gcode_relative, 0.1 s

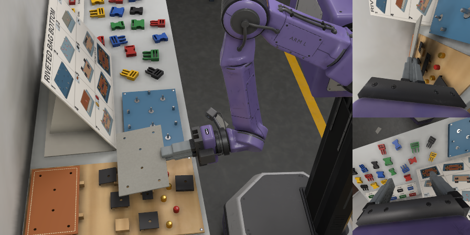R 597 -265 1104, 0 0 -100, 0 100 0, 94. L 495 261 935, 98 9 -17, -17 -1 -99, 2. Base. Camera 510 1043 1848, -3 -70 -71, -100 4 1

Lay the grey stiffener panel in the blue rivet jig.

T2 G91 G1 X-4.4 Y-21.9 Z-2.6 A0.0 B0.0 C0.0 S0.3
